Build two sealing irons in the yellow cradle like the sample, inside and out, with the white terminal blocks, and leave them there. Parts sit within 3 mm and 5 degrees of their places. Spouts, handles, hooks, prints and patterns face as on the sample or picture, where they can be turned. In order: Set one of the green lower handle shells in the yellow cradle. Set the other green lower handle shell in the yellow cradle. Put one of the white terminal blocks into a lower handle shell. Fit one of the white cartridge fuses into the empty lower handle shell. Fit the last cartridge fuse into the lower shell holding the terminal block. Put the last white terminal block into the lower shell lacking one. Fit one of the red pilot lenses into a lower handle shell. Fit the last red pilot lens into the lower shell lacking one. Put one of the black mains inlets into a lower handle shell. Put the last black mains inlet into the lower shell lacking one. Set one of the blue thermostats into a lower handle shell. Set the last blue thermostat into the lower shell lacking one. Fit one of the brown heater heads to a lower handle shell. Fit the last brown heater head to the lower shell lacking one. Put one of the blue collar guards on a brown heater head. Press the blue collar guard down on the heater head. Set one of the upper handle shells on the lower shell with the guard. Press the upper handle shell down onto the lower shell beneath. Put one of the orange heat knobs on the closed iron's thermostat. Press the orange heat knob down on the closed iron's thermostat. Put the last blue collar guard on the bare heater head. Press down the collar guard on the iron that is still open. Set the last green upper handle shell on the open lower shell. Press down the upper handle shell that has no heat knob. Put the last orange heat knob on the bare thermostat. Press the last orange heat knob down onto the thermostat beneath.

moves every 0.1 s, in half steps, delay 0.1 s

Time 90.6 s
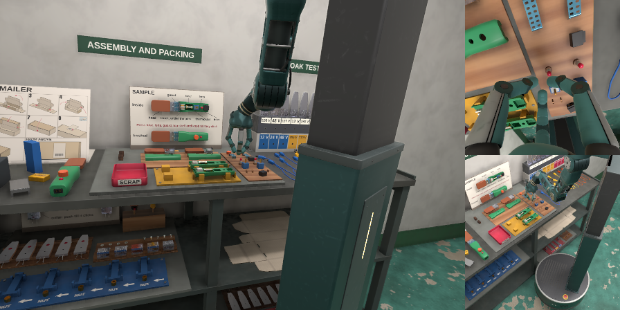C516 R512569526500600500586500450018t500483653i515509652m485509653e525505452

R504514502
R500504500501500498500
hold
hold
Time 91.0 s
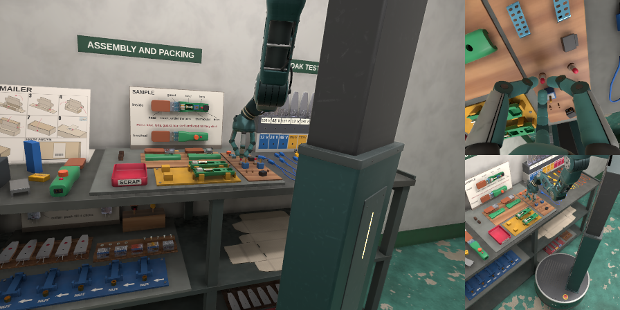C516 R513572526500600500586500448018t500483653i515509652m485509653e526505452

R500510500
R498520499
R498524499
R500522500
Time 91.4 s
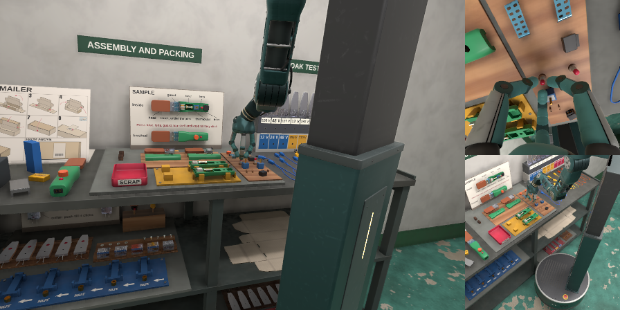C516 R513574526500600500586500448018t500483653i515509652m485509653e525504452

R500514500
R500506500
hold
hold
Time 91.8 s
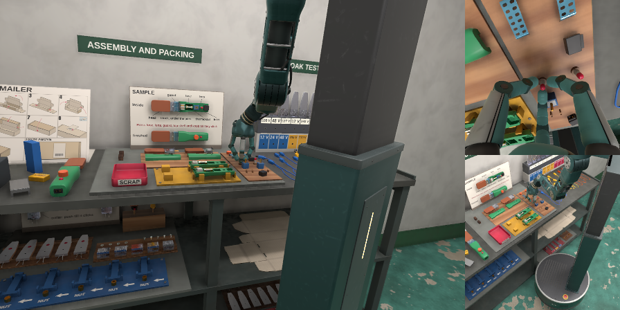C516 R513577527500600500586500448018t500483653i515509652m485509653e526504453

Rt500503500i498499500m503498500
Rt500505500i496497500m505497500
Rt500505500
Rt500505500i495497500m505497500
Rt500505500i495497500m505497500
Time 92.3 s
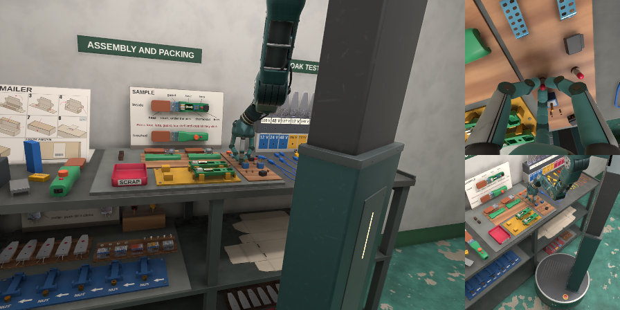C516 R513577527500600500586500448009t500488653i512507653m489506653e525504453

Rt500502499i499499499m501499499
Rt500511494i486492491m514492490
Rt500521486i474485479m527485478
Rt500528480i466481469m534480469
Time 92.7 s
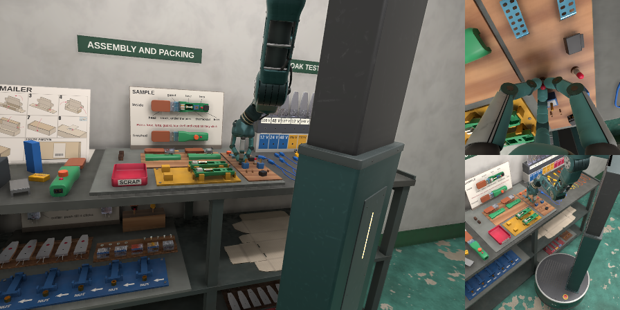C516 R513577526500600500586500448005t500490652i510506652m491505652e526504453

Rt500527481i467481470m533481470
R500498500t500526482i467481471m532481471
R500486500
R497474497
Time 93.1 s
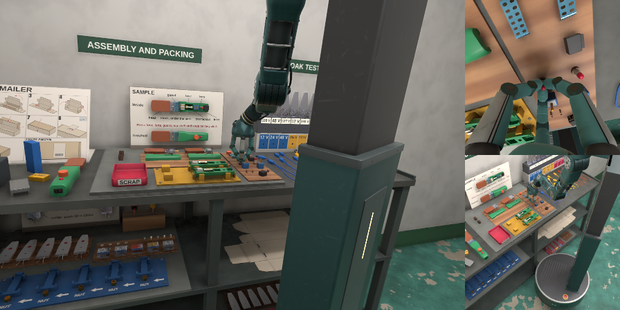C516 R513577527500600500586500448003t500491651i509505652m492504651e525504453

R482460481500494500500
R464454464500486500500
R447456447500478500500
R437464436500474500500
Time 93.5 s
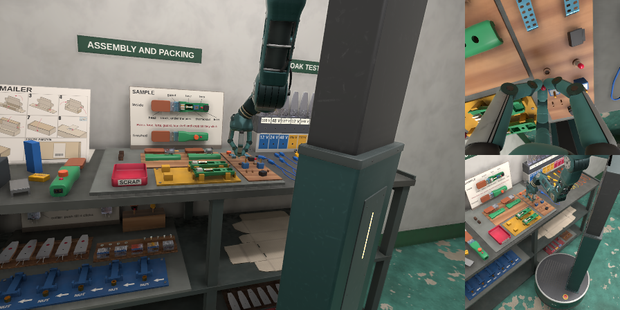C516 R508568522500600501589500454003t500491651i509505652m492504651e524507446

R432474432500470500500
R434486433497470501500
R446504445497474501500
R461518460499480502500
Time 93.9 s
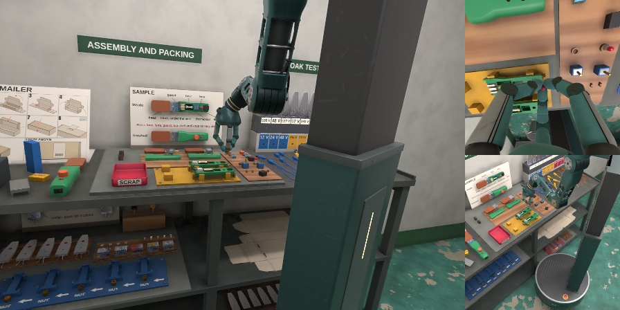C516 R496564509500600501596500471003t500491651i509505652m492504651e521509438

R477524479
R492522494500496500500
R501514498
hold
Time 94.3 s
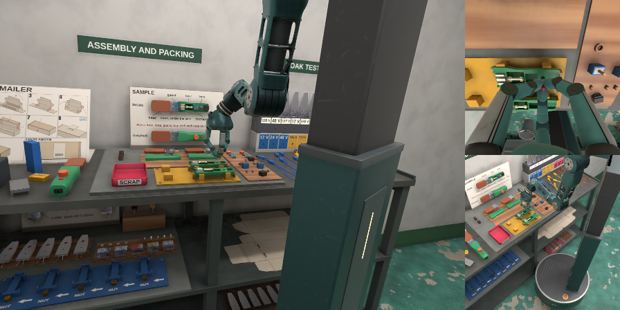C516 R490568503500600500598500480003t500491651i509505652m492504651e521510435

R500500500
hold
hold
R498502499501500498500
R498504499502500496500
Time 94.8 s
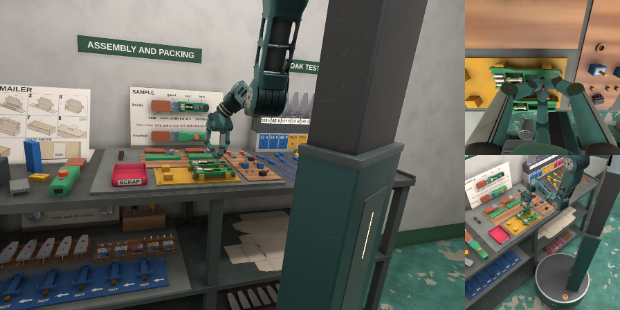C516 R490568503500600500598500481003t500491651i509505652m492504651e521510435

R498506499
R498506499
R500506500t500525483i467481470m532483472
R500508500
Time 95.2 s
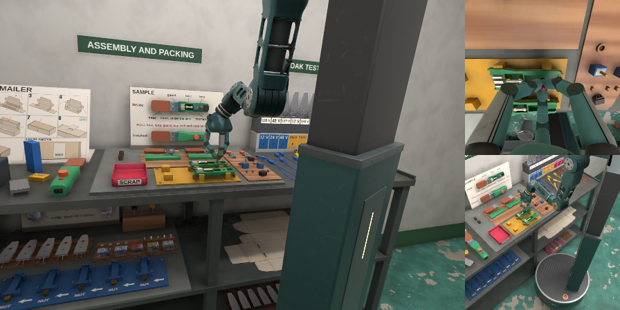C516 R490569503502600501598498481003t500491651i509505652m492504651e520510435

R500510500m532483472
R500508500m532483472
R500504500m532483472
R500502500m532483472
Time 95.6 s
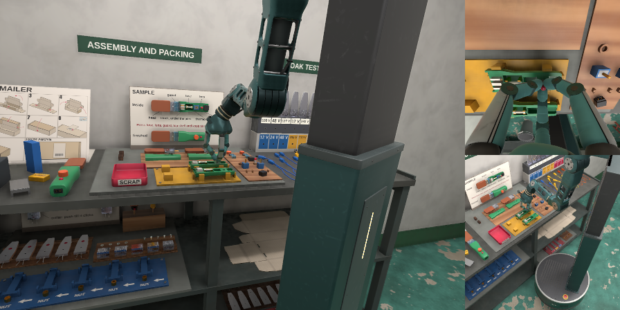C516 R490571503502600501598498481003t500491651i509505652m492504651e520510435

Rm532483472
Rm532483472
Rt500520487i473485479m526486480
Rt500507497i490494495m510495495
Rt500499500i501500500m499500500
Rt500499500
Rt500499499i501501499m499501499
Rt500498499i501501499m499501499
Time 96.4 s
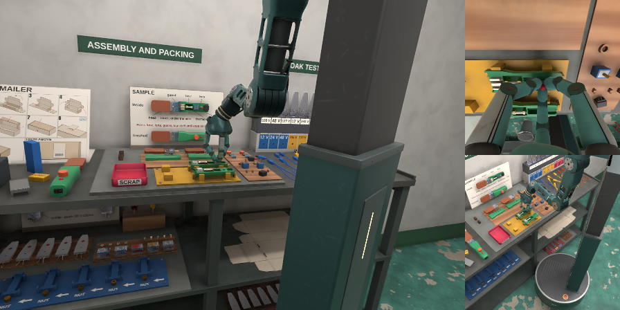C516 R490571503502600501598499481007t500489652i511506652m490506652e520510435

Rt500497499i503501499m497501499
hold
R500498500t500498501i501501501m497502501
R500488500t500498501
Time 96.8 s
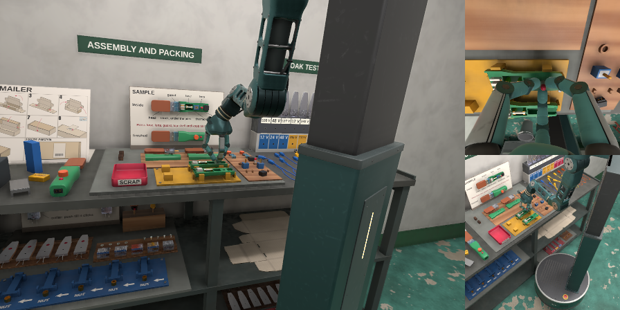C516 R490572503502600501598498481012t500486651i513508651m488507651e520510435

R500478500t500498501i501500501
R500476500
R500478500
R500486500
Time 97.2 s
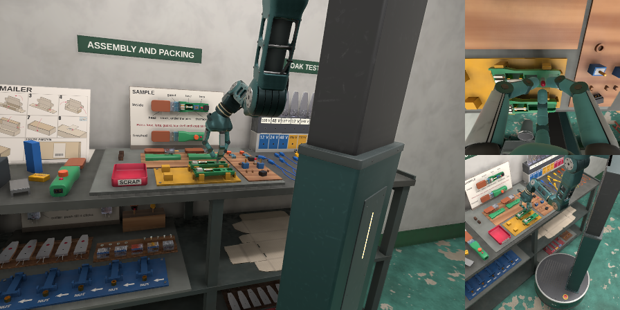C516 R490567503502600501598499481016t500484652i514508652m486508652e521510435

Rm499501500
Rt500499500
hold
Rt500502500i498499500m502499500
Rt500504500i496498500m504498500
Rt500504500i496498500
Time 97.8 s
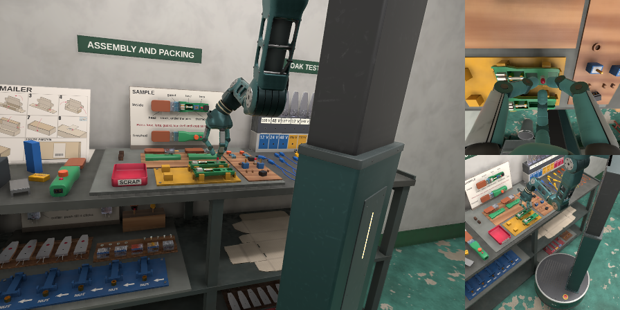C516 R490566503502600501598498481016t500484652i514508652m486508652e520510435

Rt500504500i496497500m504498500
Rt500504500i495497500m504498500
Rt500504500m504498500
Rt500504500i495497500m504498500
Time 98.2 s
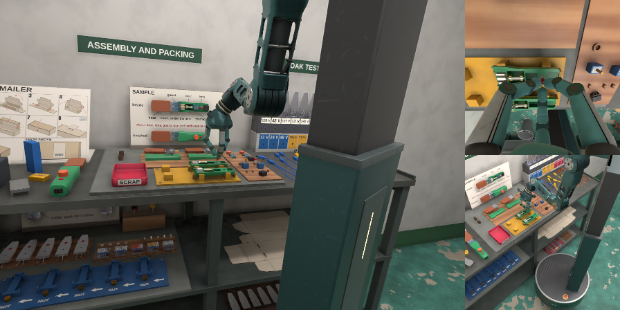C516 R490566503502600501598498481005t500489652i509505653m490506652e520510435

Rt500504500m504498500
Rt500501500i498499499m501499500
R500504500t500504498i493496496m506497497
R502506501t500505498
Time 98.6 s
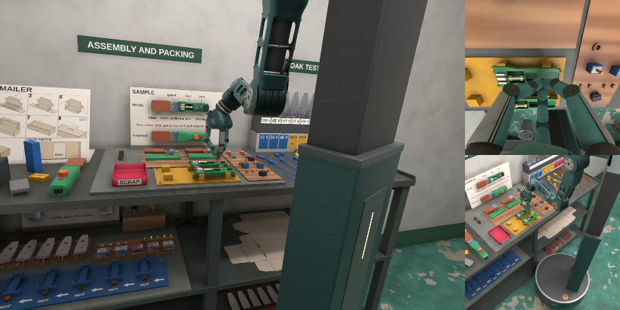C516 R490566503502600501598498481000t500492653i507504654m492504653e520510435

R502510501
R502514501
R500518500
R501520498t500506497i491495495m508495496
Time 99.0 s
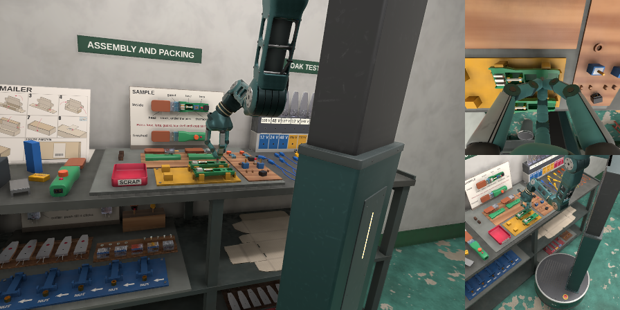C516 R490568504502600501598499481000t500492653i506504653m493504653e521510435

R501524498m509495495
R501528498
hold
Rm508495496
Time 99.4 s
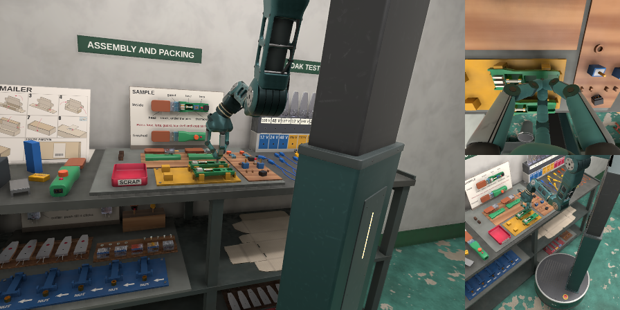C516 R490569504501600502598499481000t500493652i506503652m493504652e520510435

R499516497
R499504497
R501492498
R501482498
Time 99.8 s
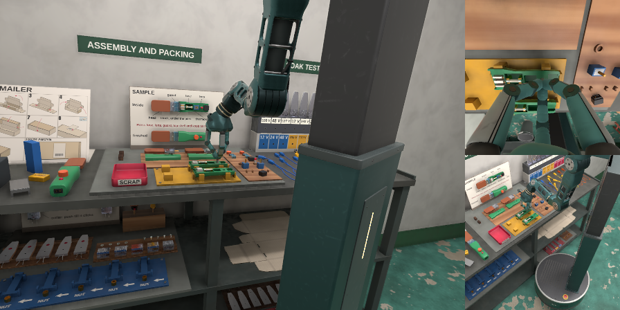C516 R490569504502600502598499480000t500493653i506503653m493504652e520510435

R500480500i491495495
R501484498t500507496i490494494m509495495
Rt500508496i488493493m510494494
R500498500t500509495m511493493
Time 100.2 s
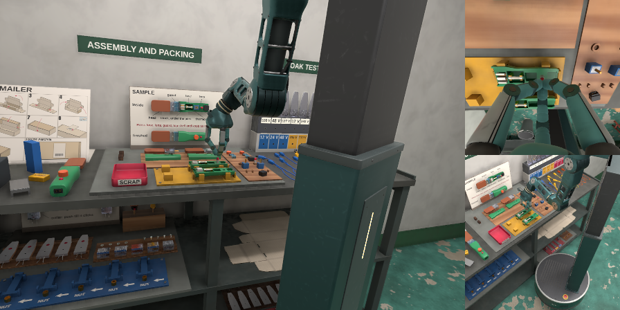C516 R490565504502600501598499481000t500492653i506504653m493504653e521510435

Rt500510495i486492492m512493493
Ri486492491m513492492
R502500501t500511494i485492490m514492491
R512498508500504500500t500505496i491495493m508495494
